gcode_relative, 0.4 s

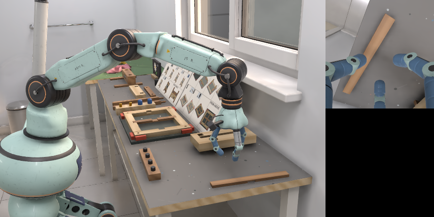R 501 -411 100, 1 0 -100, 6 100 0, 45, tips 0 -31 147, 26 15 147, -26 15 146. Base. Camera 74 -1321 585, 22 92 -32, 97 -25 -5

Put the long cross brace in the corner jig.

G91 G1 X0.0 Y0.0 Z0.0 A0.0 B0.0 C0.0 S45.4
M100 (base) -0.5 -19.6 0.0
